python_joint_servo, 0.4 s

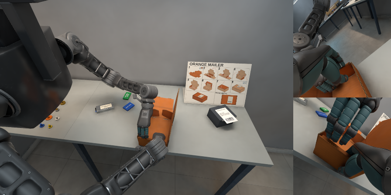R joints 48 27 -74 81 82 -48 -46, 498 2 876, 0 6 -100, 9 99 6, 3, tips 15 42 123, 22 60 124, 5 59 125, -13 59 121. L joints 21 25 -36 104 67 -80 -58, 426 42 947, 5 -9 -100, 14 99 -8, 29, tips 15 -25 124, 21 -69 126, 4 -69 125, -13 -69 121. Torso joints 464. Base. Camera 505 -424 1607, -9 75 -66, 99 10 -2
right.servo_j([0.839, 0.473, -1.284, 1.421, 1.439, -0.843, -0.795])
right.gripper.move(0.003)
right.move_thumb(0.015, 0.042, 0.123)
right.move_index(0.022, 0.060, 0.124)
right.move_middle(0.005, 0.059, 0.125)
right.move_ring(-0.013, 0.059, 0.121)
left.servo_j([0.366, 0.437, -0.626, 1.823, 1.161, -1.396, -1.006])
left.gripper.move(0.029)
left.move_thumb(0.015, -0.025, 0.124)
left.move_index(0.021, -0.069, 0.126)
left.move_middle(0.004, -0.069, 0.125)
left.move_ring(-0.013, -0.069, 0.121)
torso.move(0.464)
base.move(0.000, 0.000, 0.000)

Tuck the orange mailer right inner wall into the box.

right.servo_j([0.840, 0.473, -1.283, 1.420, 1.441, -0.844, -0.796])
right.gripper.move(0.000)
right.move_thumb(0.015, 0.074, 0.105)
right.move_index(0.020, 0.041, 0.116)
right.move_middle(0.005, 0.047, 0.119)
right.move_ring(-0.012, 0.055, 0.120)
left.servo_j([0.352, 0.434, -0.639, 1.794, 1.150, -1.374, -1.033])
left.move_thumb(0.015, -0.024, 0.125)
left.move_ring(-0.013, -0.070, 0.122)
